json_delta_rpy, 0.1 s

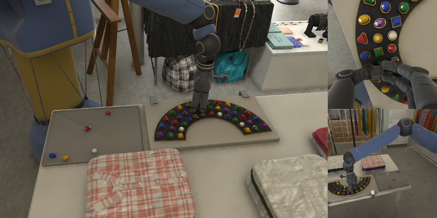R 865 157 19, 0 0 -100, 57 -82 0, 0, tips 0 -8 157, 15 7 159, -15 7 159. Base. Camera 1339 -530 725, -52 54 -66, 70 71 3

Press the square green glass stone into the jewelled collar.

{"arm": {"position": {"x": -0.4, "y": 0.1, "z": -5.2}, "thumb": {"thumb_x": 0.0, "thumb_y": 1.4, "thumb_z": -1.3}, "index": {"index_x": 0.0, "index_y": -0.4, "index_z": -1.3}, "middle": {"middle_x": 0.0, "middle_y": -1.1, "middle_z": -1.7}}}
